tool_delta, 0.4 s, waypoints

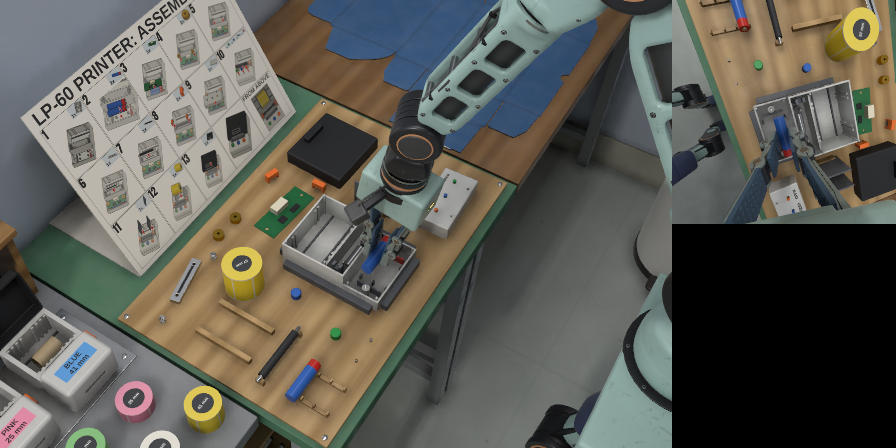R 66 1025 743, -13 99 8, -83 -15 54, 17. Base. Camera 1093, 0 79 61, 100 0 0

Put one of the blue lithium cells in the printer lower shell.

R500496527501499500495
